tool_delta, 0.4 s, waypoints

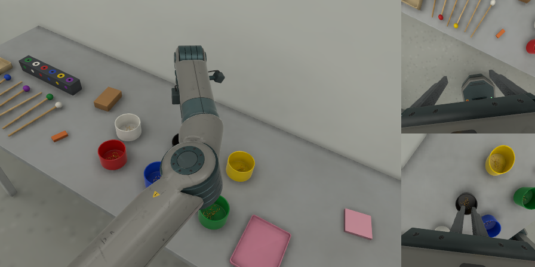R 4 711 660, 0 100 1, 13 1 -99, 20. L -620 593 550, 0 100 0, 100 0 7, 128. Camera 1630, 5 74 67, 100 -7 0

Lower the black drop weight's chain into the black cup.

R481535437500500500500 L500500500500500500500
